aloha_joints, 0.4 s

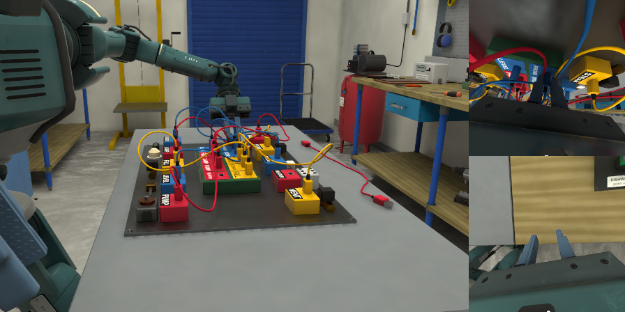R joints 145 110 -117 129 -86 95 0, 330 -401 203, 38 17 -91, 42 -91 0, 36. L joints 89 96 -107 80 -44 76 78, 349 506 64, 19 -63 -75, 96 27 2, 15. Torso joints 400. Base. Camera 486 -611 336, -12 95 -27, 99 12 0
[1.552, 1.667, -1.862, 1.400, -0.769, 1.330, 1.353, 0.14, 2.530, 1.913, -2.040, 2.252, -1.507, 1.665, -0.001, 0.33, 0.400, 0.000, 0.000, 0.000]

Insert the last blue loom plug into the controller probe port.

[1.554, 1.669, -1.853, 1.403, -0.774, 1.338, 1.358, 0.26, 2.529, 1.915, -2.041, 2.252, -1.508, 1.665, -0.002, 0.33, 0.400, 0.000, 0.000, 0.000]
